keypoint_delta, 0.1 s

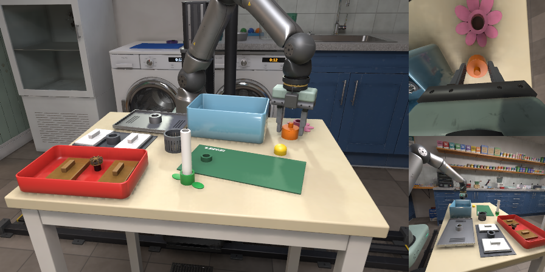R 241 336 782, 0 100 0, 89 0 -45, 50. Camera 360, 0 41 91, 100 1 0

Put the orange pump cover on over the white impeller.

R500500500513500493487500507
